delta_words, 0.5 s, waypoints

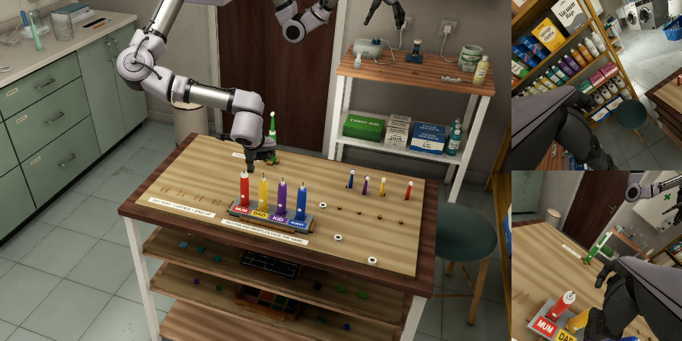R 0 753 1088, 0 100 5, 35 -5 93, 20, tips 15 22 108, 23 71 110, 5 43 74, -11 40 66, -27 38 59. L 461 492 1614, 0 100 0, -94 0 35, 96, tips 15 12 123, 26 -105 124, 5 -106 125, -16 -106 122, -40 -102 103. Base. Camera 953, 0 58 82, 100 0 0

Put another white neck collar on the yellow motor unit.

R near 1 open 1t500500500i500500500m500500500r500501499l500500499 L right 0 B628479501
